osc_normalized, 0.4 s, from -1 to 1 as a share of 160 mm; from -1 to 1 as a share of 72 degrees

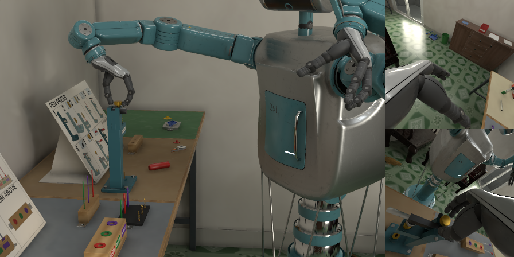R 523 -314 286, 0 2 -100, -70 71 1, 34, tips 15 22 124, 24 72 126, 7 71 125. L 347 428 442, 78 -1 -62, 25 -91 33, 96, tips 15 12 123, 21 -106 124, 4 -106 125. Base. Camera 1010 1256 628, -41 -88 -25, -91 42 0

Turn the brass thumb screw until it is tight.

[0.000, 0.000, 0.000, 0.000, 0.000, 0.000, 0.33, 0.000, 0.019, 0.000, -0.004, -0.019, 0.002, 0.000, -0.017, -0.003, 0.000, 0.000, 0.000, 0.000, 0.000, 0.000, -1.00, 0.000, 0.000, 0.000, 0.000, 0.000, 0.000, 0.000, 0.000, 0.000, 0.000, 0.000, 0.000]
